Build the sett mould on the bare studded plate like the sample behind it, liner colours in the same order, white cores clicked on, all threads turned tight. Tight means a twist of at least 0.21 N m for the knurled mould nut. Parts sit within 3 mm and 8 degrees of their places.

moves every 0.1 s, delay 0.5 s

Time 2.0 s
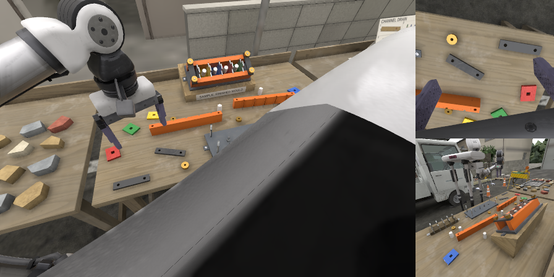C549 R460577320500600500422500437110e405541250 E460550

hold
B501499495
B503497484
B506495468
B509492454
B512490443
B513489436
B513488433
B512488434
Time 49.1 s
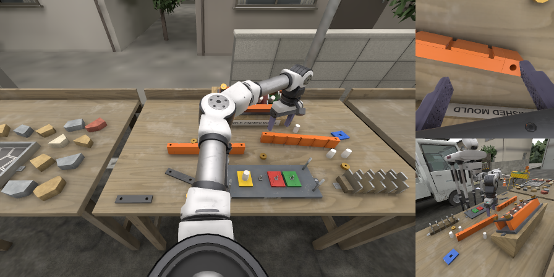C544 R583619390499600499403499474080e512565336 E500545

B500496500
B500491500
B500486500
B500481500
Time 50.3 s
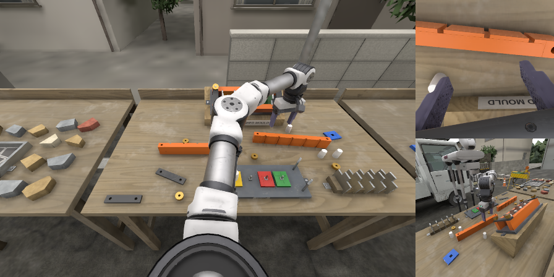C544 R585619393500600500402500479080e516565336 E500545

B500457500
B499457500
B499457500
B500458500
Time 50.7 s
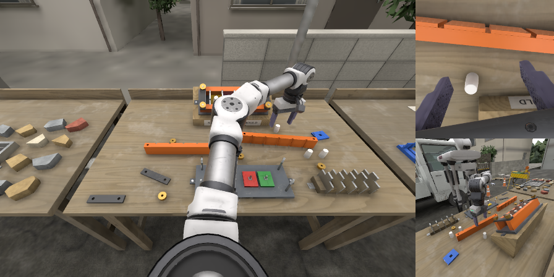C544 R585619393500600500402500479080e516565336 E500545

B500460500
B500462500
B500464500
B500466500
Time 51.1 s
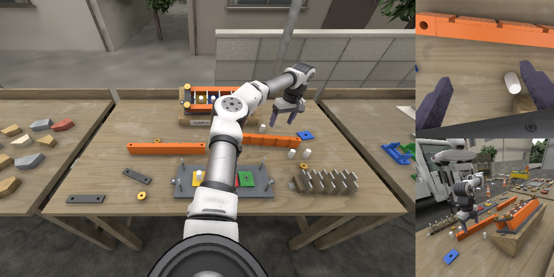C544 R585619393499600500402500479080e516565336 E500545

B500470499
B500474499
B500478500
B500482501
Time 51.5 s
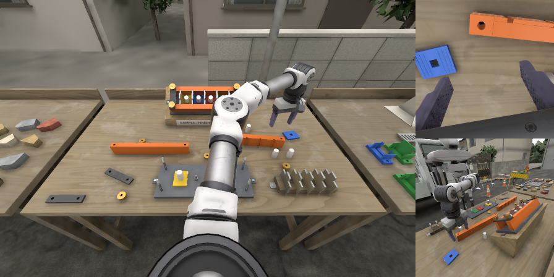C544 R585619393499600500402500479080e516565336 E500545

B500486500
B500491500
hold
hold
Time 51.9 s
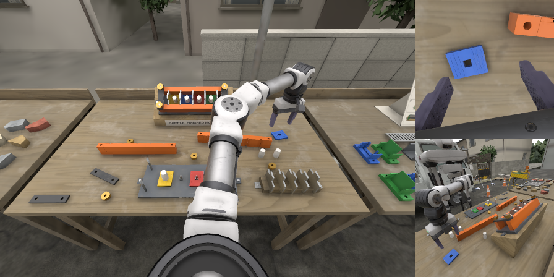C544 R585619393499600500402500479080e515565336 E500545

hold
hold
hold
R500511503
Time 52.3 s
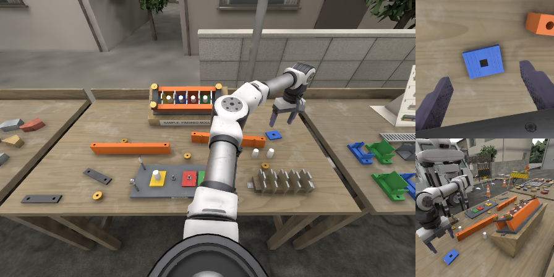C544 R584619393499600500402499479080e514565336 E500545

R500523506
R501532508500501500500
R501534509
R501531507
